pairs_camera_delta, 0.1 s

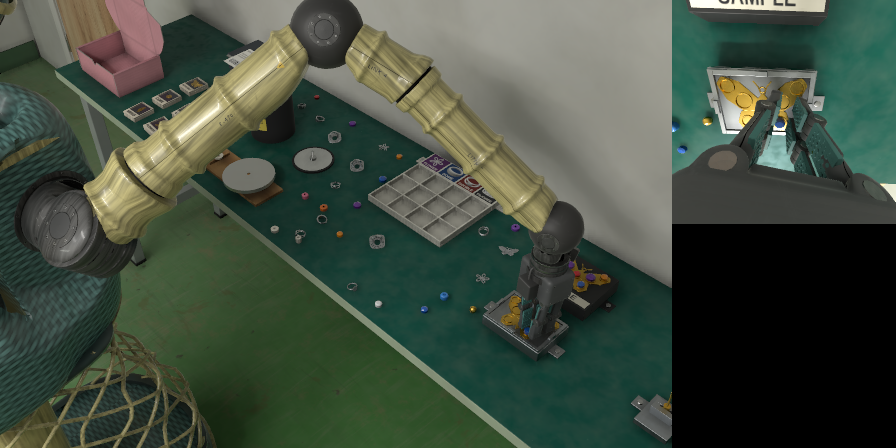R 365 177 1393, 4 74 67, 45 59 -68, 17. Camera 1923, -5 -75 -66

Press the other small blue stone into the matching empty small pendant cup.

position x=+0 y=+0 z=+0 rotation rx=+0.1 ry=+0.2 rz=-0.1
